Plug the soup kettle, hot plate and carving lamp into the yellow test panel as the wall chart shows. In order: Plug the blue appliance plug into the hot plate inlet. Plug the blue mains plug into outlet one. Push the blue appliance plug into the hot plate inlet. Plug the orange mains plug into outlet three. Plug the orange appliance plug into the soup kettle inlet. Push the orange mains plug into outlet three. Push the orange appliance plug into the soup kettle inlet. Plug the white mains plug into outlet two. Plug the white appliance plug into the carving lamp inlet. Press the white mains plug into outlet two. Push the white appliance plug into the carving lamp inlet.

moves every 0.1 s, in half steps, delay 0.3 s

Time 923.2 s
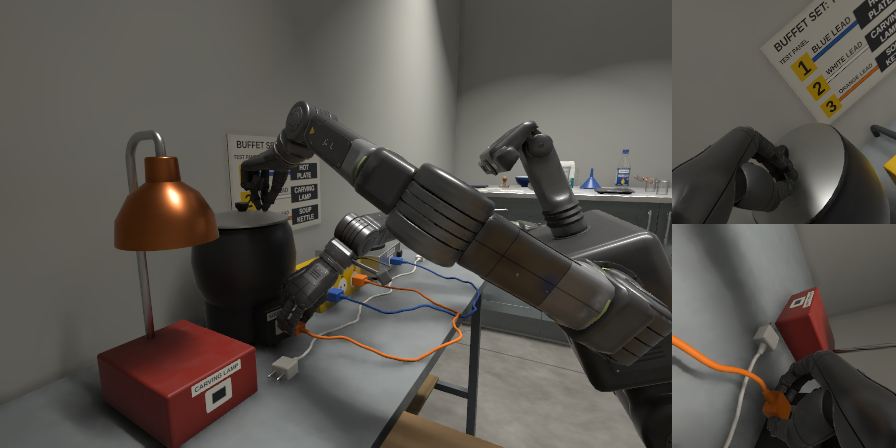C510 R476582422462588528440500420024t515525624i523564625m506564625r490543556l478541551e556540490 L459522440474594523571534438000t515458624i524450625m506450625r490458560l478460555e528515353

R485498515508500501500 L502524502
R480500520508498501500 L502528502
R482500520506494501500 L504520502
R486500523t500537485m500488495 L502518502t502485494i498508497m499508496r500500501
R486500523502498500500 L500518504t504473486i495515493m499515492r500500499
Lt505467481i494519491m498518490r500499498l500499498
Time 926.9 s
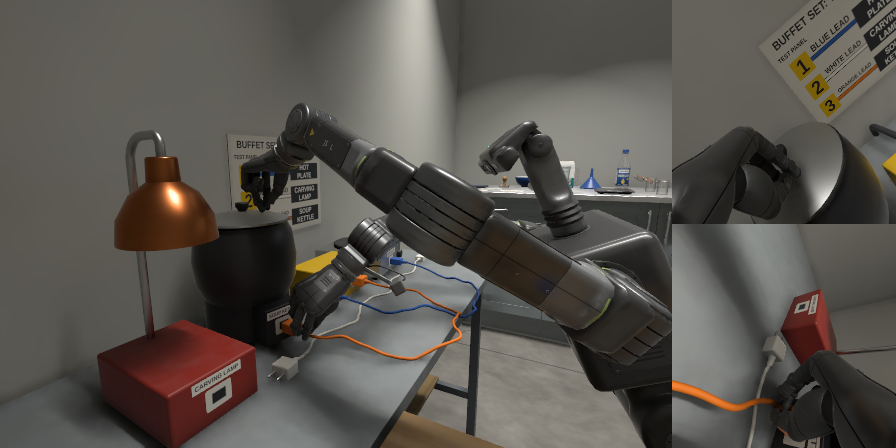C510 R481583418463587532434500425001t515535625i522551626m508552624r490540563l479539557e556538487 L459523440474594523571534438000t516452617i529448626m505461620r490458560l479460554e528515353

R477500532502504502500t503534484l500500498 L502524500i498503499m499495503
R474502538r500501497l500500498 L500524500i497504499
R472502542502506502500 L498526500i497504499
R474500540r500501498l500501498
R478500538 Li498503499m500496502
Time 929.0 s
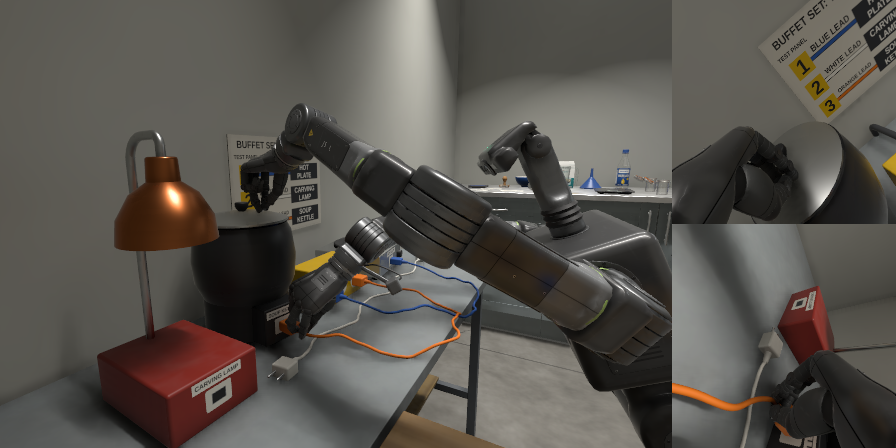C510 R479582419462586533434500425001t518537625i524552626m506554626r490543556l478542551e556539488 L459523440474594523571534438000t515455618i524450625m504455624r490459561l479460555e528515353

Lt503505502
L502500500t503494499i499505498m500505497r500500499
Lt504482494i497510496m500510494r500500497l501500498
Lt505473489i496514493m499513491
Lt503481493i498509496m500509495r500500497l501499497
Lt502491497i499504498m500505497r500500497l501499497
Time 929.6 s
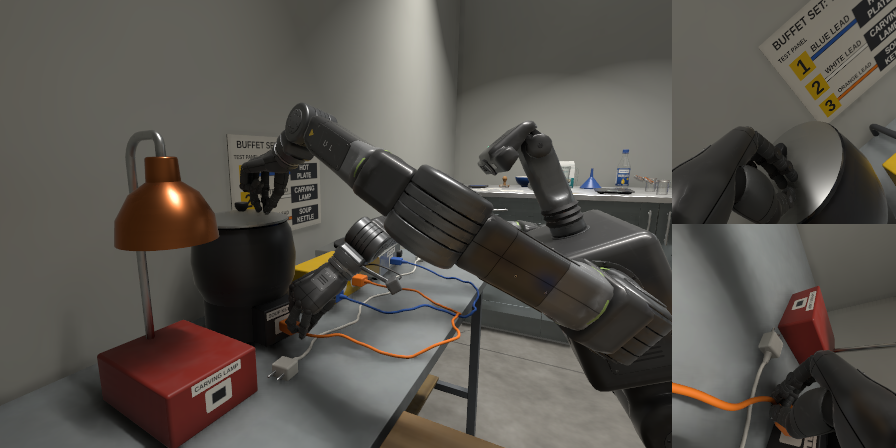C510 R479582419462587533434500425001t518537625i524552626m506554626r490543556l478542551e556539488 L459523440474594522571534438000t512466621i523452624m504453624r490459565l478461559e528515353

R506500499t501529486i496484493m499486492r500500501l500500501 L504490500t501495498i499501499m498502498l500500498
R504498500t499511494i499499498m500500497r500499502 L504476500t500506501i500489502m499491501r500500501l501500501
R502496502t497488500i500518501m501518500r500499505l501498504 L510456497500502502500t500520503i502476503m500476503r500500503l500501503
Rt496479500i498527501m501524501r500498505l501498507 L523444490498508504500t500525503i501471502m500475502r500499504l500501503e511478507
Rt496475501i499524498m502523501r500499504 L542446476493514507500i500478500m500478501r500500502l500500502e516482483
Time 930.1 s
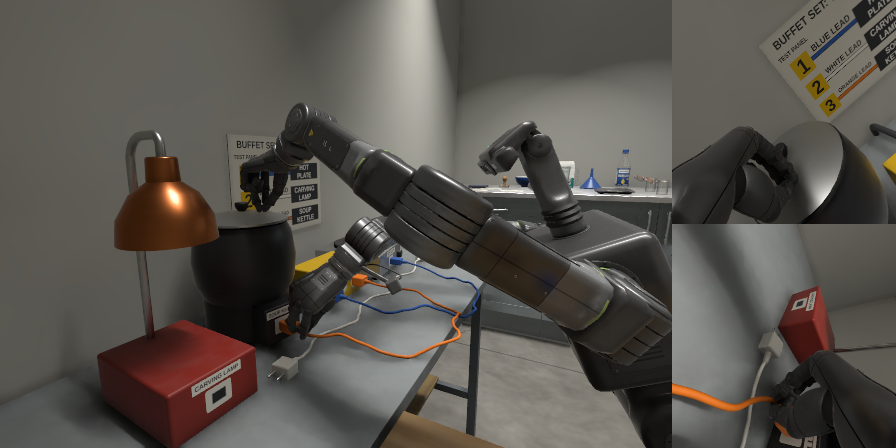C510 R479582419462587533434500425000t519537625i527550626m504553625r490543556l478542551e556539488 L459522440474594522571534438000t514460620i523453624m505453624r490460561l479460555e528515353

Rt498486500i498513498m501511500 L564462462491524511500t500509501r500500502l500500502e514496455
R504492498t500496500i498503499r500500502l500500502e500492496 L577480453489530513500m500495500e514510435
R511476493r500500502 L583488451489532513500e510522433
R519452490i500499500r500500502 L585488452487532513500e507528440
R531432491500504500500r500500502l501500501 L587486452487532515500t501499501m501500499
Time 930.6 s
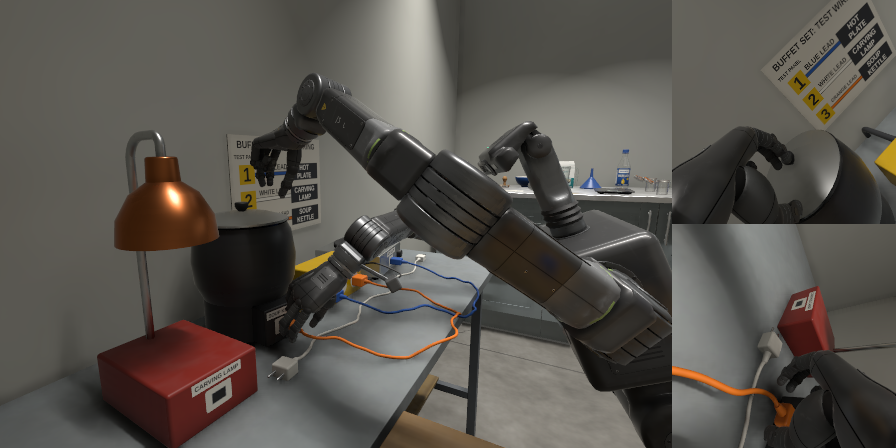C510 R479582419463587533434500425050t515514624i524579625m506579625r490541562l478539558e556539488 L468511435471593522561535429047t514484623i524423625m506423626r490459565l479461559e531512350

R546430504500512500500t500501500r500499502 L587488452487534513500
R562436524500524500500t500509499i500497500m500496499r500499501l501500500 L585488452487534513500e506532454
R576452545500534500500t500502500i500499500m500498500r500499501 L583488451487532513500
R581462560500540500500t500506499i500497500m500496499 L574490457489528513500
R579472563500542500500t501516497i499491499m500491498r500500498l500500498 L563492466491524509500
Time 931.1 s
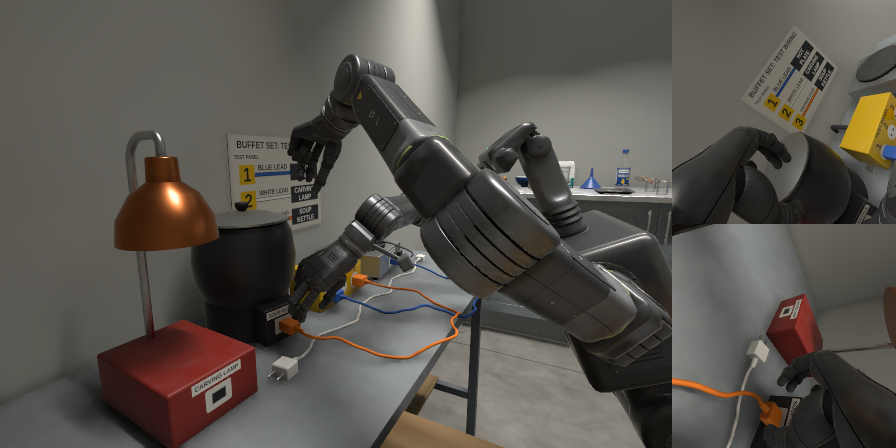C510 R486570418464587535431500428048t515516625i524578625m506579625r490541565l479539560e557532487 L487509422466592521535533412047t515484624i524423625m507423625r490459566l479461560e535517334

R575474561500540500500t500499500i500499500m500499500r500500501l500499500e527462531 L547492474493518505500
R563478552500534500500r500500501l500500501e524466522 L530494485496512504500
R549482539500526498500l500500501 L515496493
R530488525500516498500 L506498499498502500500
R515496511t500498500 L502500500
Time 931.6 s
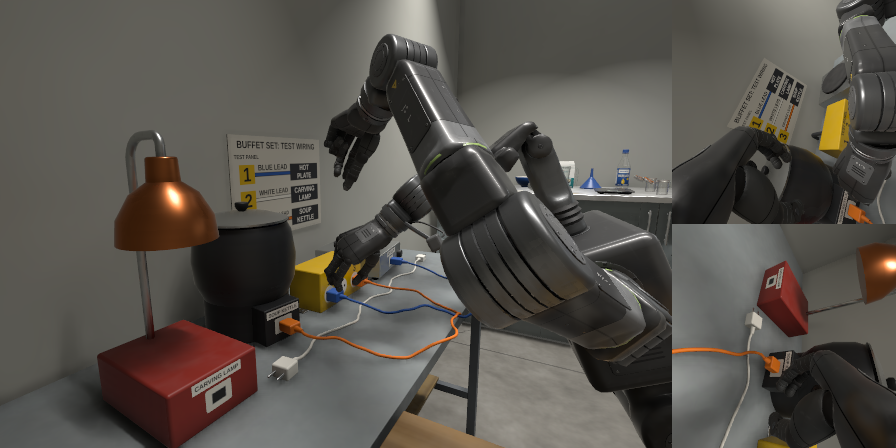C510 R505562432476587544412499453032t515526623i523573625m506572624r490540565l479539559e564521496 L502507413462590521514528405046t515484625i524423625m507422625r490459566l479461560e537521326

hold
hold
L504496502
hold
hold
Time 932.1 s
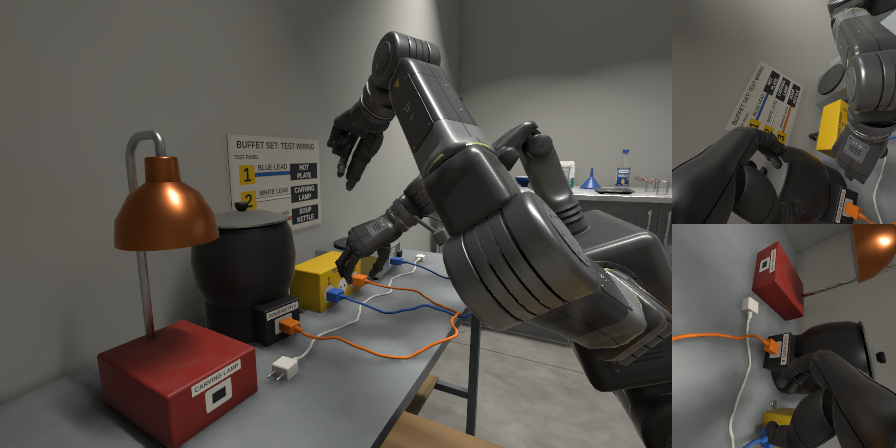C510 R510560436481587546408500462041t515519624i524575625m506575625r490540566l478539560e567517499 L503507413462590521512527404046t515484625i524423625m507422625r490459566l479461560e538521325

R502498502
L502498502
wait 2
L504496502 B500498498
B500489489
B499476476
B498462463
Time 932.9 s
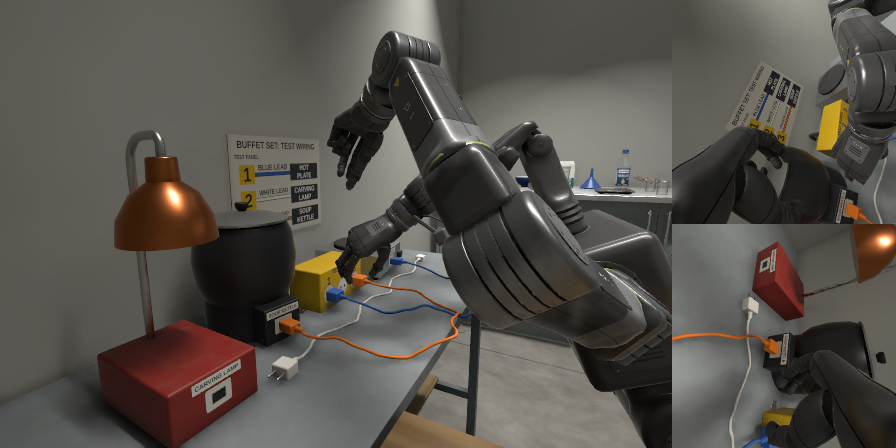C510 R510560436481587546408500462041t515519624i524575625m506575625r490540566l478539560e567517499 L503507413462590521512527404046t515484625i524423625m507422625r490459566l479461560e538521326

B497451452
B496442443
B495437438
B495434435
B495435436
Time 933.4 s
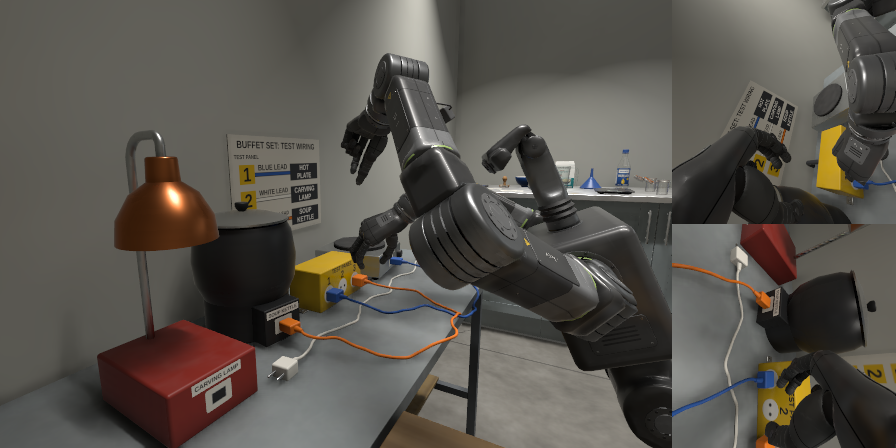C510 R520560468487587548404500473041t515519624i524575625m506575625r490540566l478539560e581517520 L511506445465590525501527404046t515484625i524423625m507422625r490459566l479461560e535521350

B495439439
B496446446
B497456456
B498468468
B499481481
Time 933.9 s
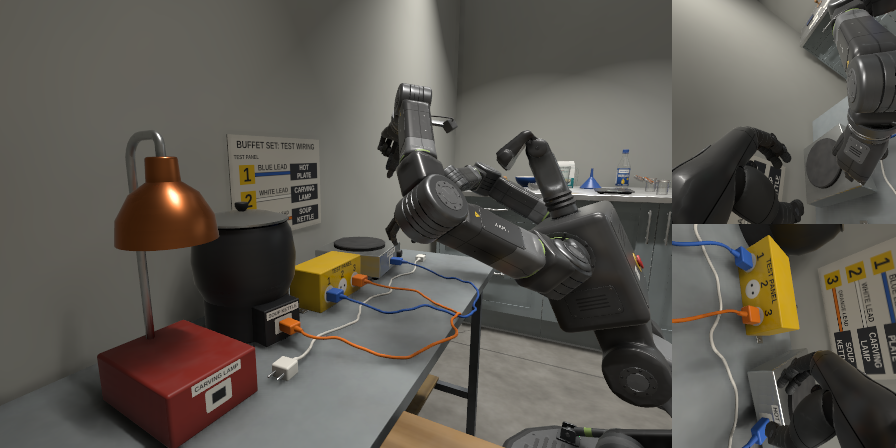C510 R552560524498587549400500495041t515519624i524575625m506575625r490540566l478539560e622517560 L538506504471590532479527406046t515484625i524423625m507422625r490459566l479461560e539521405

hold
hold
hold
hold
hold
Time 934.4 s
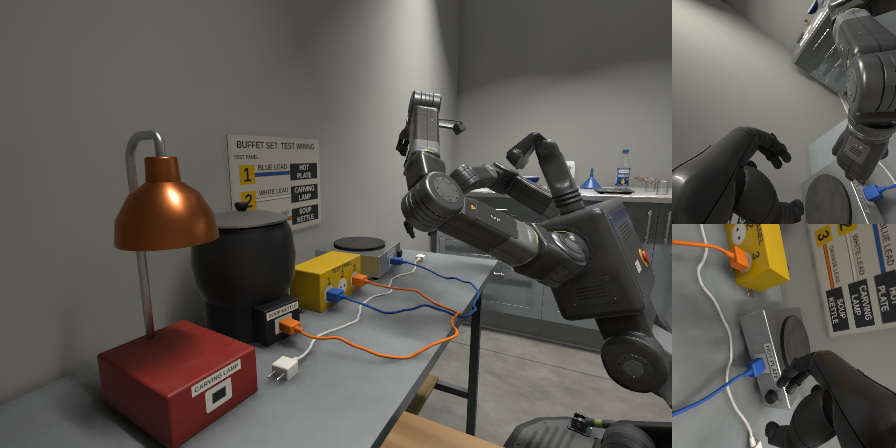C510 R566560542502587549400500503041t515518624i524575625m506575625r490540566l478539560e643517575 L550506523474590534472527408046t515484625i524423625m507422625r490459566l479461560e545521429

R508502517500506500500 L508500497500504504500
R509510531500514500500 L507506489497510506500
R511518553500522500500 L508514479497518510500
R515524572500530502500 L511518473497526514500
R518528586502536502500 L515522467496530518500
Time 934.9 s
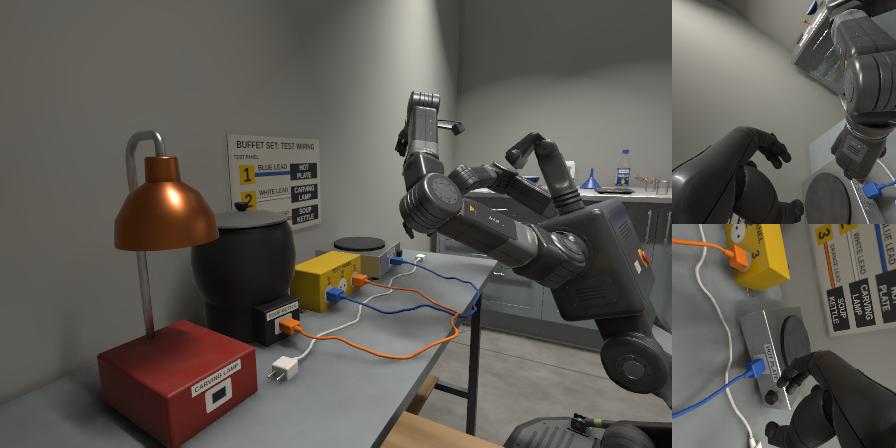C510 R566561543503587549400501505041t515518624i524575625m506575625r490540566l478539560e643517575 L550507522473590535470526408046t515484625i524423625m507422625r490459566l479461560e545521429

R520530592502538500500e516514524 L517522465494534520500
R520528588500538500500 L515524465494534520500
R519524580500534500500 L515524465494534518500
R514520562502526500500 L515526465494532518500
R510514543502518500500 L515524463494534518500
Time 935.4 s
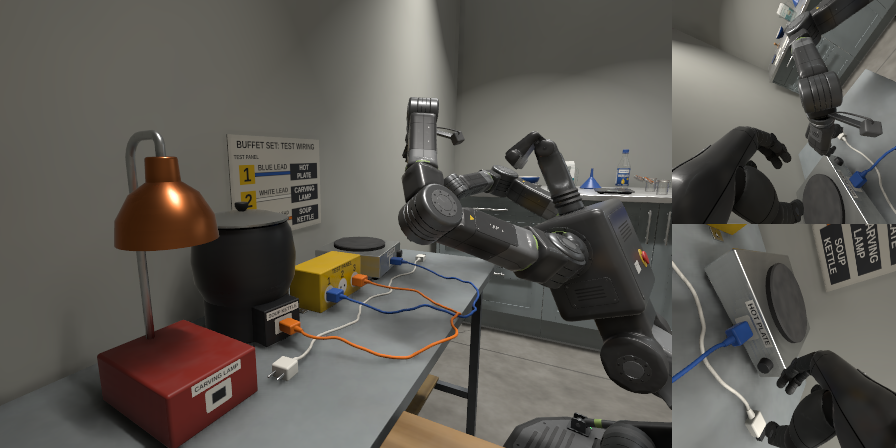C510 R570568564518587546406500535041t515518624i524575625m506575625r490540566l478539560e647521581 L553513514470587538444516419046t515484625i524423625m507422625r490459566l479461560e544527424

R506504521 L515522467494530518500
L513518471495528516500
L510514477495520512500
R502498500 L510510483497516508500
hold
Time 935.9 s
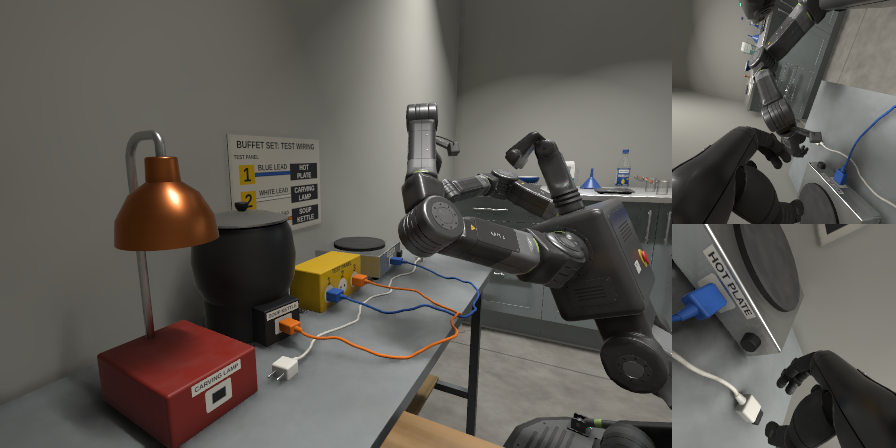C510 R572572573524587544412500548041t515518624i524575625m506575625r490540566l478539560e648524584 L555518507468585543425505434046t515484625i524423625m507422625r490459566l479461560e543531421

hold
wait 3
R502498498 L502498498
L500498498
Le502498496
hold
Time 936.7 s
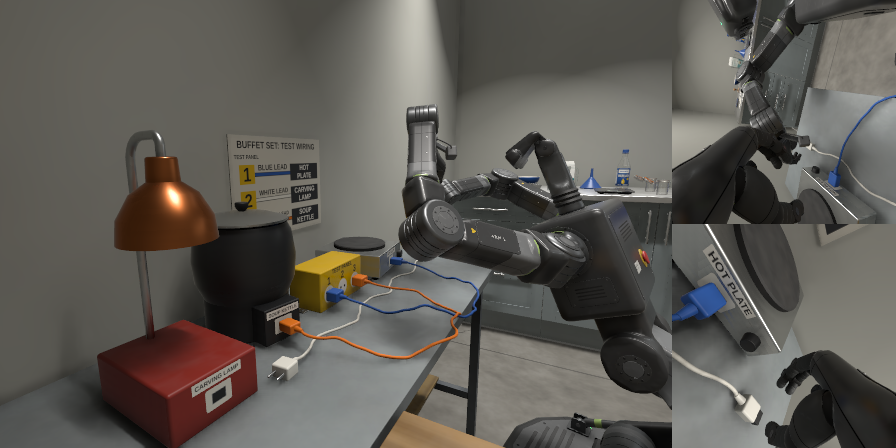C510 R572572573524587544412500547041t515518624i524575625m506575625r490540566l478539560e649524584 L556520504468584544419500442046t515484625i524423625m507422625r490459566l479461560e543533419

hold
R502496500
L502498498
L493502487500494502500
L482510476500486502500
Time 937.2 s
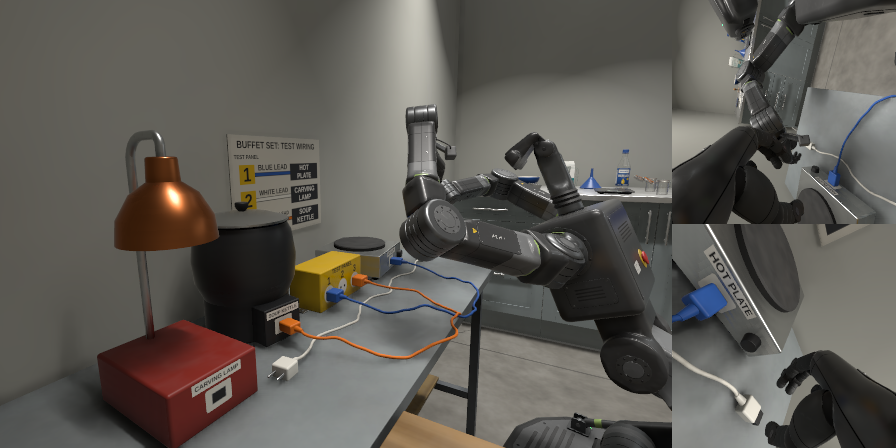C510 R572572573524587544412500547041t515518624i524575625m506575625r490540566l478539560e648524584 L556520504468584544419500441046t515484625i524423625m507422625r490459566l479461560e543533419

L468518457500476502500
L455524444500470500500
L446528435500464500500
L444532433500460502500
L444532433500458502500
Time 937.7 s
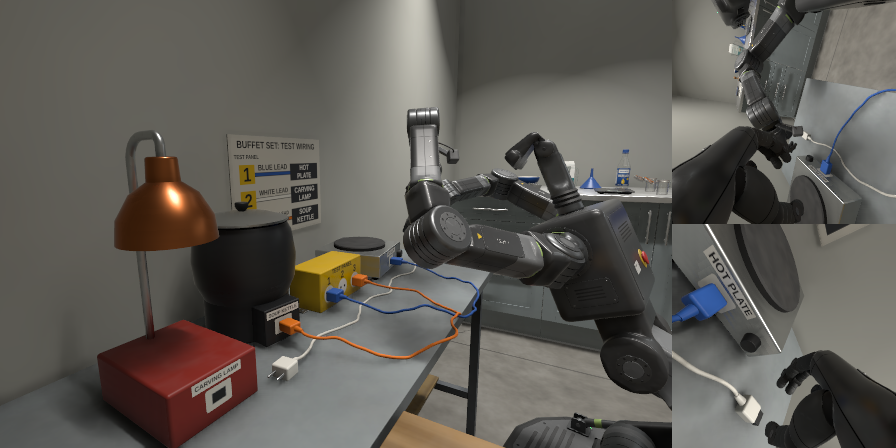C510 R572572573524587544412500547041t515518624i524575625m506575625r490540566l478539560e648524584 L551523498463584540426499433046t515484625i524423625m507422625r490459566l479461560e544535414

L442532432500458502500
L442532432498460502500
L444532433498460502500
L444530435500460502500
L444528435500458502500
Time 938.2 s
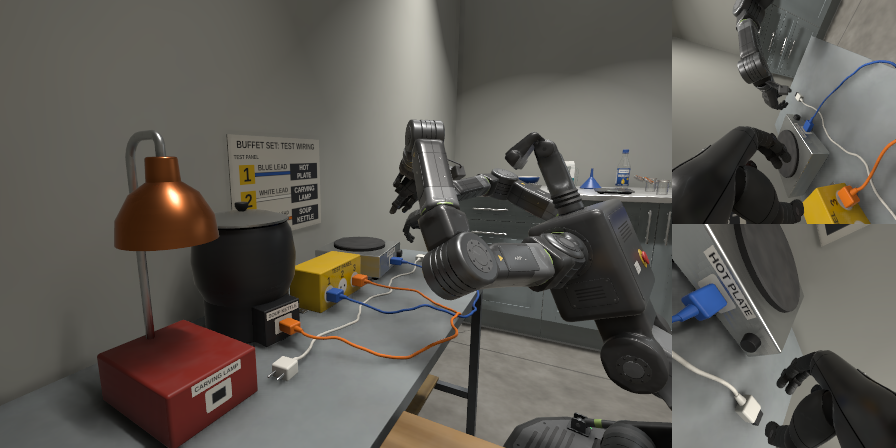C510 R572572573524587544412500547041t515518624i524575625m506575625r490540566l478539560e648524584 L536531481451583526452499412046t515484625i524423625m507422625r490459566l479461560e550545399

L442530434500458502500
L444530435500460502500
L442532434500460502500
L442530432500460502500
L442532432500458502500e526520474
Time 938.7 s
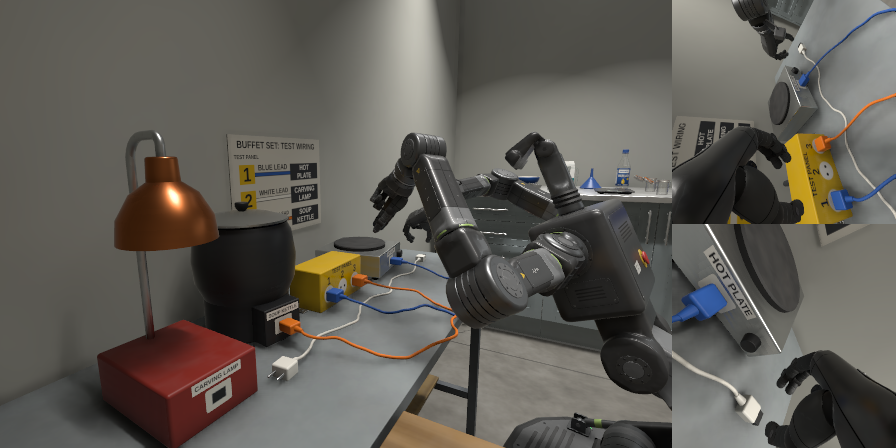C510 R572572573524587544412500547041t515518624i524575625m506575625r490540566l478539560e648524584 L521540464444583507485499401046t515484625i524423625m507422625r490459566l479461560e558552389

L444532433500458502500e522522478
L446532435500460502500e520520482
L448532433498460502500
L448534433498460502500
L450536433500458502500
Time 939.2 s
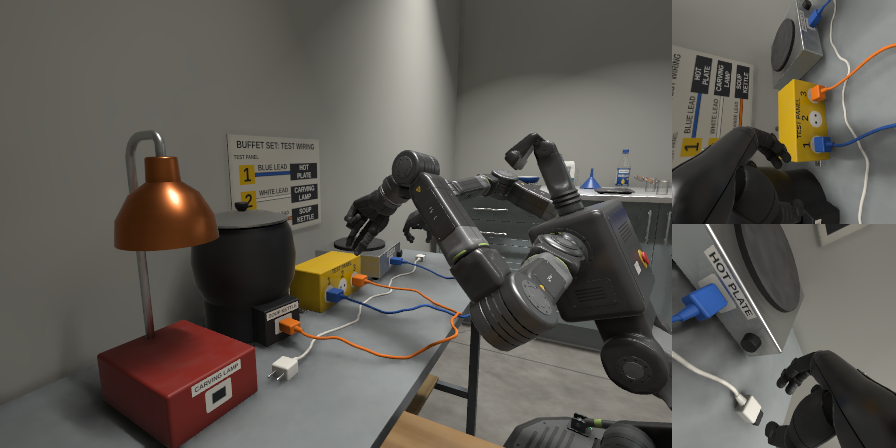C510 R572572573524587544412500547041t515518624i524575625m506575625r490540566l478539560e648524584 L506548447445582488519499402046t515484625i524423625m507422625r490459566l479461560e565558382

L450534435500458502500
L452534435500460502500
L454534435498460504500e509504493
L456534436500460504500e504506496
L458534436500460502500
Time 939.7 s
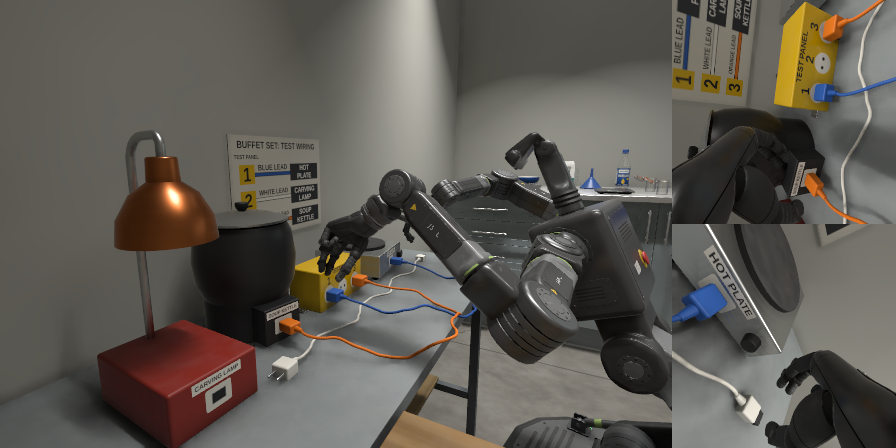C510 R572572573524587544412500547041t515518624i524575625m506575625r490540566l478539560e648524584 L494557429452582469552498414046t515484625i524423625m507422625r490459566l479461560e571561378

L458534438500460502500
L459534440498462502500
L463528446500466502500
L474520459500474502500
L482512472500482502500
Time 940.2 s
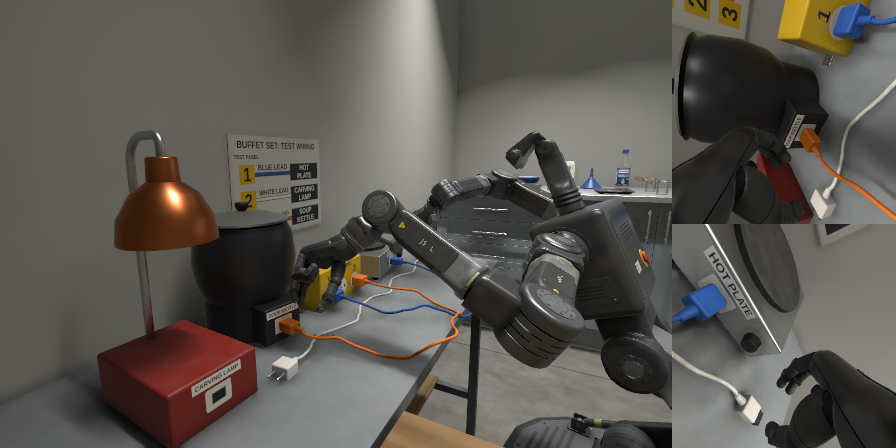C510 R572572573524587544412500547041t515518624i524575625m506575625r490540566l478539560e648524584 L483567413464581454577499437046t515484625i524423625m507422625r490459566l479461560e572561377

L493504485500490502500
L499500494
hold
hold
hold
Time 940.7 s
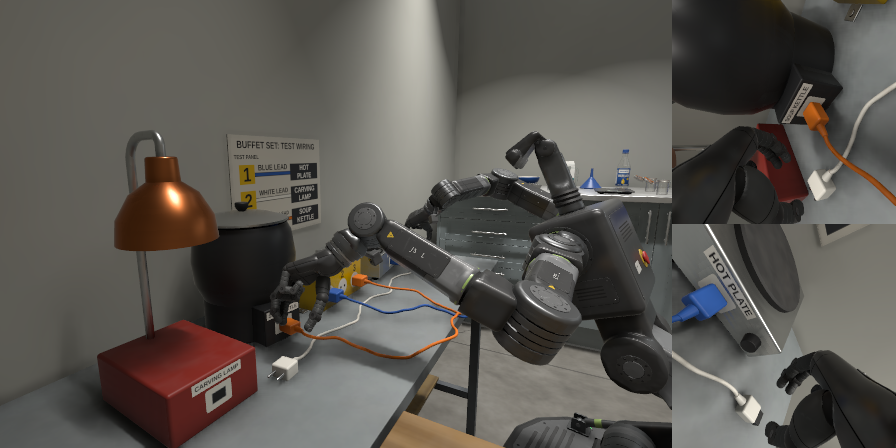C510 R572572573524587544412500547041t515518624i524575625m506575625r490540566l478539560e648524584 L477571405471581449587500451046t515484625i524423625m507422625r490459566l479461560e572560377

R505512507 L497510492
R511528515 L492526483
R514546525e510518517 L486544475
R514552525e508522517 L486550475
R510552519 L490552479
R507546509 L497544488
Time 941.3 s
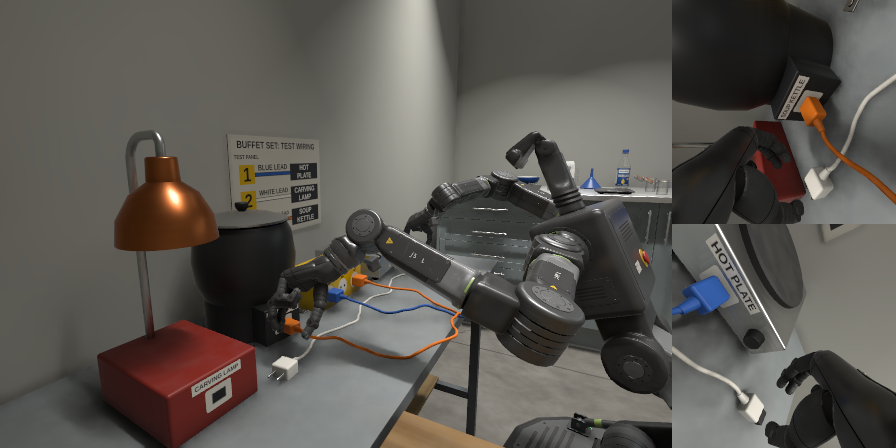C510 R573575575524587544412500547041t515518624i524575625m506575625r490540566l478539560e649525585 L476575403471581449587500451046t515484625i524423625m507422625r490459566l479461560e573560376

R504538504 L500538496
R504532502 L502532500
R502520500 L502520500
hold
hold
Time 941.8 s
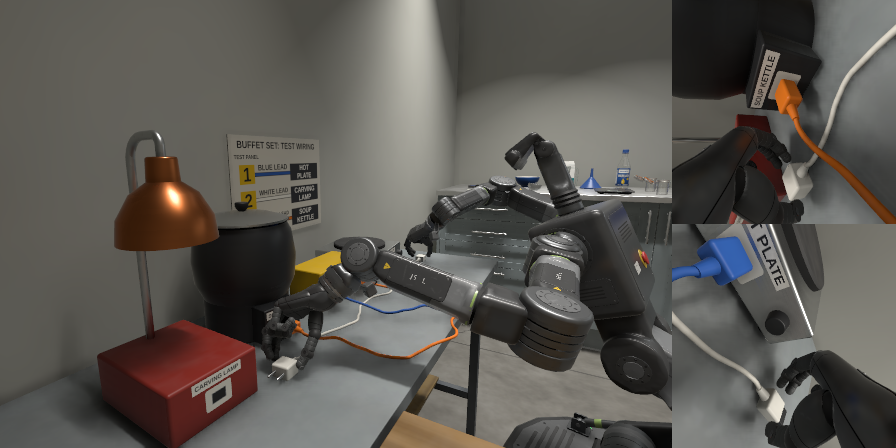C510 R574587578524587544412500548041t515518624i524575625m506575625r490540566l478539560e650531589 L474587399471581449587500451046t515484625i524423625m507422625r490459566l479461560e575561375

Rt500503500i500498500m500498500 Lt500497500i500503500m500502500
Rt500505500i500496500m500496500 Lt500495500i500505500m500505500
Rm500496500 Lt500495500
Rt500504500i500496500m500496500 Lt500495500i500505500m500504500
Rt500503500i500496500m500496500 Lt500495500i500505500m500504500
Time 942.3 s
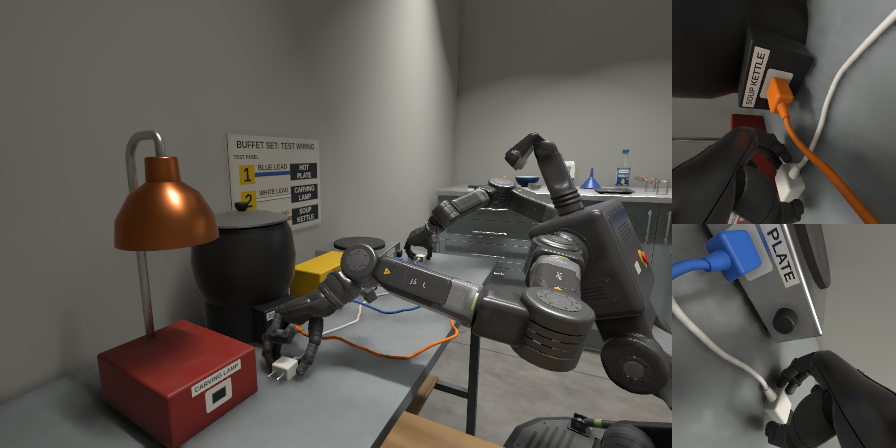C510 R574589578524587544412500547039t515520624i524574625m506574625r490540566l478539560e650532589 L474589399471581449587500451044t515482625i524424625m507424625r490459566l479461560e576561374

Rt500503500i500496500m500496500 Lt500496500i500505500m500504500
Rt500503500i500496500m500496500 Lt500500499i499500500m500505500
Rt500499500i500496500m500495500 Lt501491498i499504499m500503499
Rt500506499i500498500m500497499 Lt502475493i498511497m499508497r500500497l500500498
Rt502522494i499492498m499492497r500500498l501500498 Lt504462486i498518495m499515494l501500497
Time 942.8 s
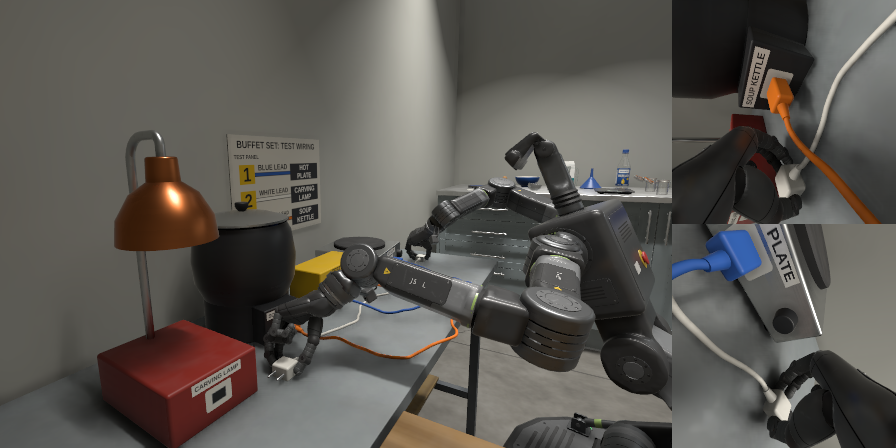C510 R574589578524587544412500547028t515525624i524568625m506568625r490540566l478539560e650532589 L474589399471581449587500451033t515478625i524430626m507430625r490459566l479461560e576561374

Rt504536486i498486495m499486493r500500497 Lt504461485i498520494m499517493
Rt504538484i498483494m499483492r500500497l501500497 Lt504462484i498521493m499518492r500500497l501499497
Rt504537484i498480493m499481492r500500497
Rr500500497l501500497 Lr499500497l500500498
Rr500500497 Lr499500497l500500498
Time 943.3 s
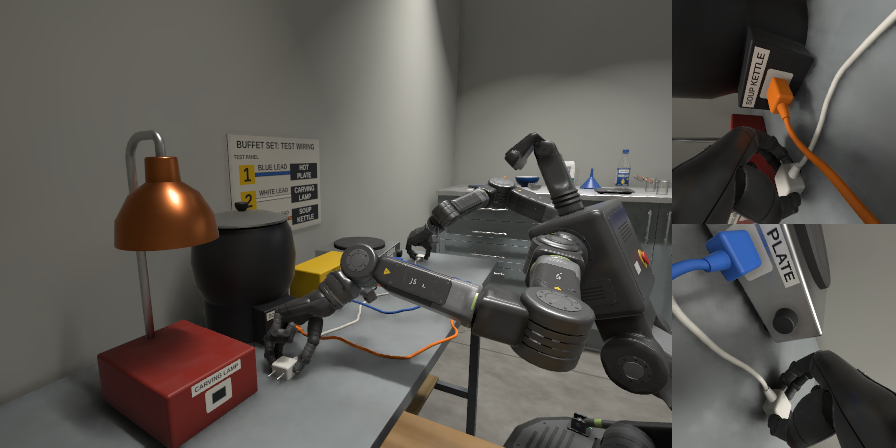C510 R574589578524587544412500547024t515528624i523567625m506566625r490540564l479539558e650532589 L474589399471581449587500451030t515475624i524430625m506430625r491459563l479461557e576561374

Rr500500497l500500498
Rr500501497l500500498 Lr500499497l500499498
hold
R504492498r500501498l500501498 L504492500
R508486497 L508486499r500499498l500499499
R513476493500498500500 L516476495
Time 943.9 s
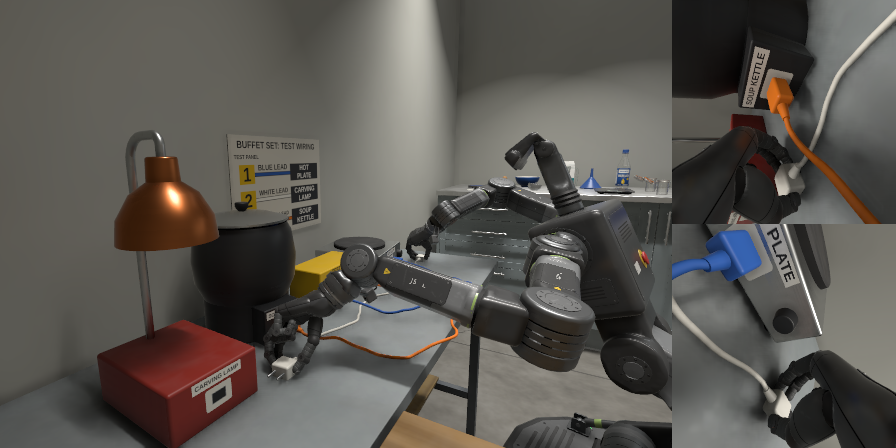C510 R574589578524587544412500547024t515527624i524566625m505566625r490540559l479539553e650532589 L474589399471581449587500451030t515475624i524430625m506430625r490459558l479460553e576561374

R519468490500496500500r500501499l500501499 L523466490e506510497
R526462484500492500500 L533462487
R536462479500490500500 L544462482
R547466474500486500500r499501499l500501499e533478511 L558468477498504500500
R557470471500484500500e539478514 L569472472498510500500
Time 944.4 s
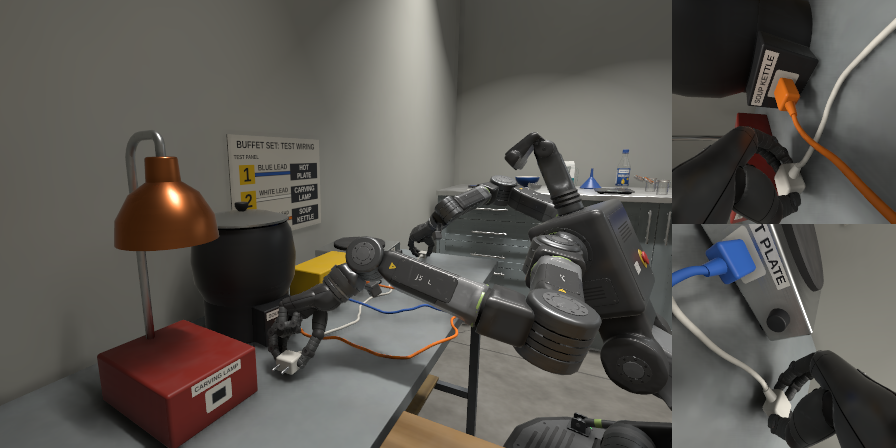C510 R577584576522586545411500545024t515527624i524566625m505566625r490541557l478541551e652529589 L478584398471581449587500451030t515475624i524430625m506430625r490458556l478459551e578563373

R563474468500480500500 L579476467500514500500
R569480466498476500500 L586480464500518500500t503463485r500499500l500499499e574530477
R573480467498474500500 L590482464500520500500e582536479
R577482469500472500500 L590482464500522500500e580532485
R577480469500472500500 L591480466500524498500e579530489
